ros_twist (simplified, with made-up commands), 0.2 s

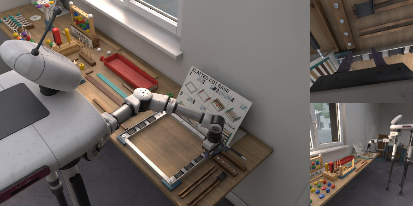R 796 -193 68, 1 -1 -100, -100 -1 -1, 56. Base. Camera -52 -725 1310, 48 55 -68, 75 -66 0

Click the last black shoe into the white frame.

twist: {linear: {x: -0.100, y: -0.138, z: -0.007}, angular: {x: 0.00, y: 0.00, z: 0.00}}
gripper: {position: 0.056}
cmd_vel: {linear: {x: 0.000, y: 0.000}, angular: {z: 0.00}}
